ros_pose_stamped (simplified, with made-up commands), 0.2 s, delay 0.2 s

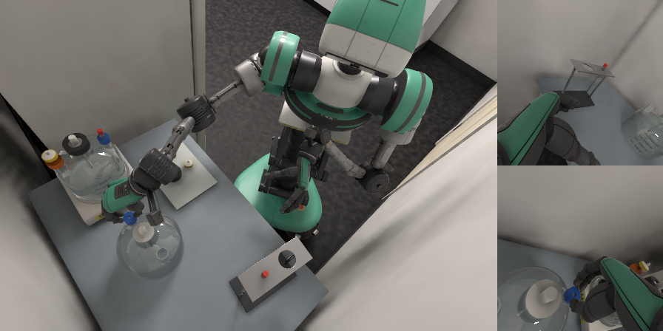R 625 -444 189, 0 -1 -100, 49 -87 0, 22, tips 15 28 124, 24 66 125, 7 66 125, -10 41 66, -21 39 59. L 410 -91 151, 53 -70 -48, -76 -64 9, 96, tips 15 12 123, 21 -106 124, 4 -106 125, -13 -107 122, -28 -104 102. Base. Camera 810 -165 893, -53 -3 -85, -27 95 13
right_pose: {position: {x: 0.6248, y: -0.4443, z: 0.1890}, orientation: {x: 0.968, y: 0.252, z: -0.002, w: 0.002}}
right_gripper: {position: 0.0223}
right_thumb: {thumb_x: 0.0151, thumb_y: 0.0284, thumb_z: 0.1242}
right_index: {index_x: 0.0236, index_y: 0.0658, index_z: 0.1254}
right_middle: {middle_x: 0.0068, middle_y: 0.0656, middle_z: 0.1254}
right_ring: {ring_x: -0.0101, ring_y: 0.0405, ring_z: 0.0656}
right_little: {little_x: -0.0211, little_y: 0.0393, little_z: 0.0594}
left_pose: {position: {x: 0.4102, y: -0.0915, z: 0.1510}, orientation: {x: 0.789, y: -0.343, z: 0.445, w: 0.250}}
left_gripper: {position: 0.0960}
left_thumb: {thumb_x: 0.0150, thumb_y: 0.0120, thumb_z: 0.1231}
left_index: {index_x: 0.0211, index_y: -0.1057, index_z: 0.1242}
left_middle: {middle_x: 0.0040, middle_y: -0.1062, middle_z: 0.1253}
left_ring: {ring_x: -0.0125, ring_y: -0.1069, ring_z: 0.1215}
left_little: {little_x: -0.0282, little_y: -0.1044, little_z: 0.1022}
base: {forward: 0.0000, left: 0.0000, turn_left: 0.000}

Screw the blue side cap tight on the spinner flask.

right_pose: {position: {x: 0.6251, y: -0.4467, z: 0.1893}, orientation: {x: 0.839, y: 0.544, z: -0.002, w: 0.001}}
right_gripper: {position: 0.0396}
right_thumb: {thumb_x: 0.0151, thumb_y: 0.0192, thumb_z: 0.1241}
right_index: {index_x: 0.0236, index_y: 0.0741, index_z: 0.1254}
right_middle: {middle_x: 0.0067, middle_y: 0.0742, middle_z: 0.1255}
right_ring: {ring_x: -0.0102, ring_y: 0.0406, ring_z: 0.0655}
right_little: {little_x: -0.0210, little_y: 0.0394, little_z: 0.0595}
left_pose: {position: {x: 0.4096, y: -0.0918, z: 0.1511}, orientation: {x: 0.789, y: -0.344, z: 0.445, w: 0.249}}
base: {forward: -0.0001, left: -0.0001, turn_left: 0.000}
